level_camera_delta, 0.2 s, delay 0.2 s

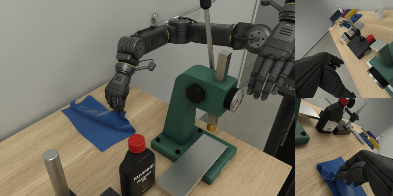R -88 549 676, -5 99 -11, -40 -12 -91, 0, tips 15 37 105, 20 44 106, 7 41 107, -11 38 102, -24 40 92. L 231 296 455, 0 100 0, 66 0 75, 81, tips 13 10 103, 18 -89 104, 3 -90 105, -11 -90 102, -24 -88 86. Camera 1513, 0 60 80, 100 0 0

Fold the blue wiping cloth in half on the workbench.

R496500491498505502500t501526488i496486494m497492495r500500500l500500500 L500500500
